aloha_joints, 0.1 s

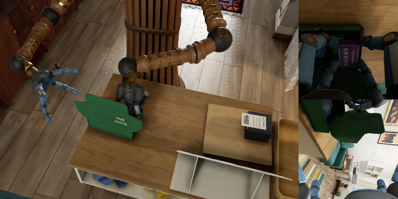R joints 70 45 -74 86 113 -65 -29, 749 -263 1025, 37 90 -24, 72 -11 69, 195, tips 0 -137 159, 138 0 162, 0 137 162, -138 0 161. L joints 26 76 -91 90 76 -89 11, 710 46 966, -1 1 -100, -60 80 1, 69, tips 0 46 178, 43 -1 177, 2 -43 178, -45 1 178. Torso joints 402. Base. Camera 1537 283 2119, -61 -11 -78, -19 98 1
[0.460, 1.331, -1.595, 1.567, 1.329, -1.558, 0.189, 0.35, 0.000, 0.046, 0.178, 0.043, -0.001, 0.177, 0.002, -0.043, 0.178, -0.045, 0.001, 0.178, 1.225, 0.779, -1.298, 1.508, 1.978, -1.137, -0.508, 1.00, 0.000, -0.137, 0.159, 0.138, 0.000, 0.162, 0.000, 0.137, 0.162, -0.138, 0.000, 0.161, 0.402, 0.000, 0.000, 0.000]

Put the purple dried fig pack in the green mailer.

[0.393, 1.313, -1.591, 1.511, 1.309, -1.538, 0.202, 0.27, 0.000, 0.038, 0.175, 0.035, 0.008, 0.174, -0.008, -0.033, 0.174, -0.033, -0.008, 0.174, 1.224, 0.779, -1.298, 1.508, 1.977, -1.136, -0.508, 1.00, 0.000, -0.137, 0.159, 0.138, 0.000, 0.162, 0.000, 0.138, 0.161, -0.138, 0.000, 0.162, 0.401, 0.000, 0.000, 0.000]
